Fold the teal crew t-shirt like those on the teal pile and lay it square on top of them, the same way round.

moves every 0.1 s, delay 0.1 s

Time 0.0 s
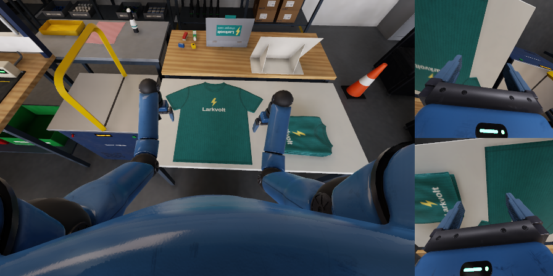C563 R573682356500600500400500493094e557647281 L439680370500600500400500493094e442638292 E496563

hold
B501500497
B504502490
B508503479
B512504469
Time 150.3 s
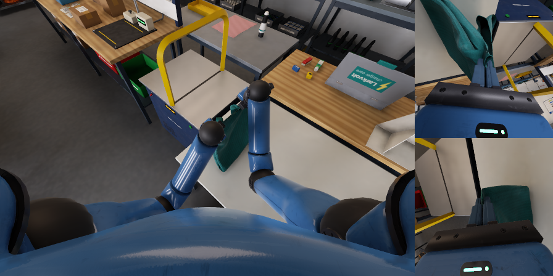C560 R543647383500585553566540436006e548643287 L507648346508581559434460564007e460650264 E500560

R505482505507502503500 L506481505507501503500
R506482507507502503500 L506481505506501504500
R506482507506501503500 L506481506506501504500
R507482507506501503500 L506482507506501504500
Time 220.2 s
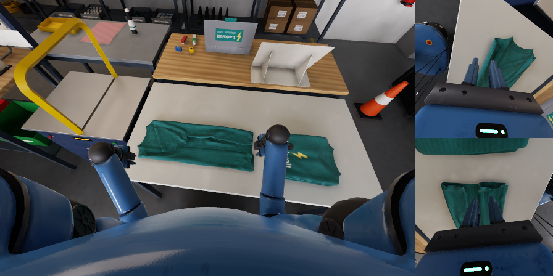C560 R562680334500599517500517401024e551653250 L409680323500596528492472596026e445653244 E500560

B491453547
B490451549
B490448551
B490447553
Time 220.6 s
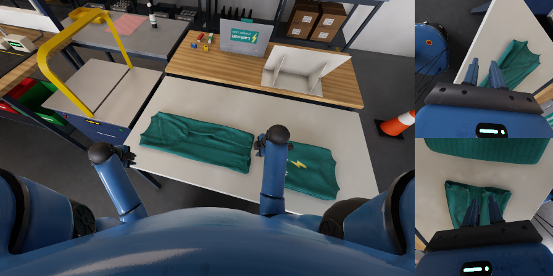C560 R561680334500599517499517401024e550653250 L409680323500596528492472596026e444653245 E500560

B490446554
B490447553
B491447553
B491448552
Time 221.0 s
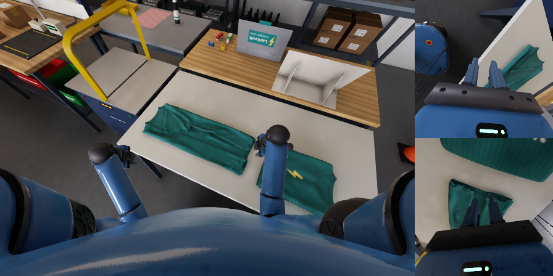C560 R561680334500598517499517402024e550653250 L409680323500596528492472596026e443653245 E500560

B490450550
B490453547
B491455544
B492458541
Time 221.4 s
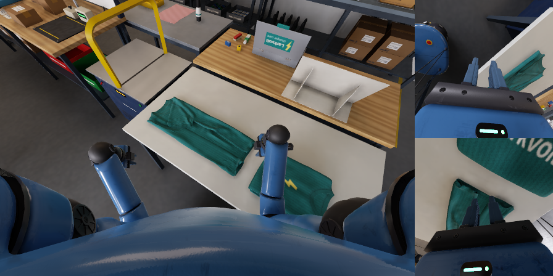C560 R561680334500598517499517402024e550653250 L409680323500596528492472596026e444653245 E500560

B493463538
B493468533
B494472528
B495477523
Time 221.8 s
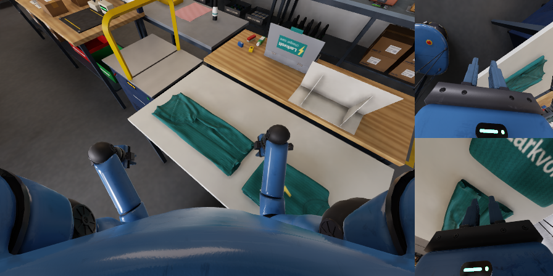C560 R561680334499599517499517401024e551653250 L408680323500596528492472596026e444653244 E500560

B496482518
B497488512
B498493507
hold
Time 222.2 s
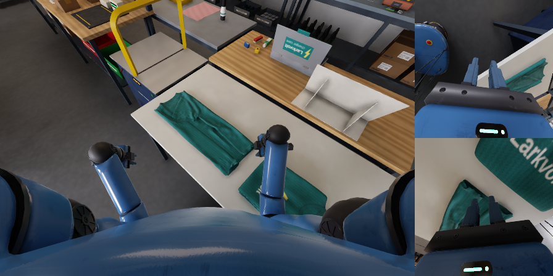C560 R561680334499598517499517402024e552653251 L408680323500596528492472596026e445653243 E500560

hold
hold
hold
hold
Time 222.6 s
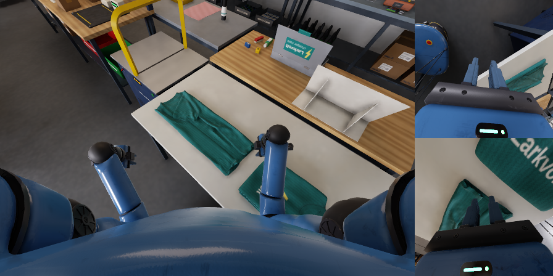C560 R562680334500599517500517401024e553653250 L409680323500596528492472596026e447653243 E500560

hold
R500500502500498500526 L509500500500499500524
R500500503500497500500 L517501500500497499500
R500501504500496500500 L521501499499496499500
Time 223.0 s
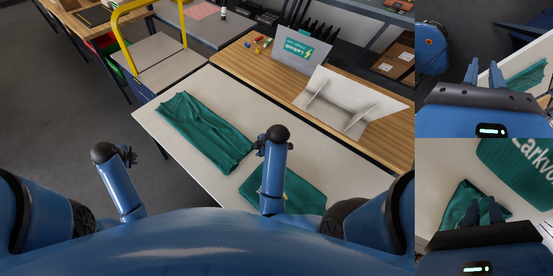C560 R561680334499599517501517402024e553653251 L411680323500596528491472596026e446653242 E500560

R500501505500495500500 L524501499499496499500
R500501506500495500500 L526501500500496499500
R500501506499494500500 L528502499499495498500
R500501506499494500500 L531502499499495498500
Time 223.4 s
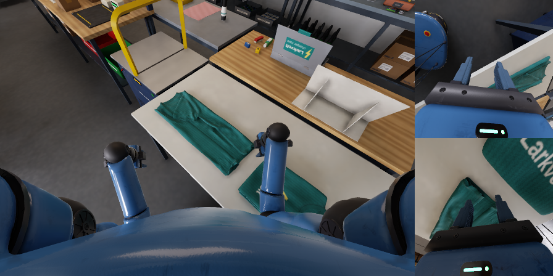C560 R561681337498599517509517402050e553653253 L422681323500596527484474595050e447653238 E500560

R500501506500494499500 L532501500499495499500
R499502507500493499500 L534501500499494498500
R499502507500493500500 L535502499500494498500
R500501507500493500500 L537502499500494498500
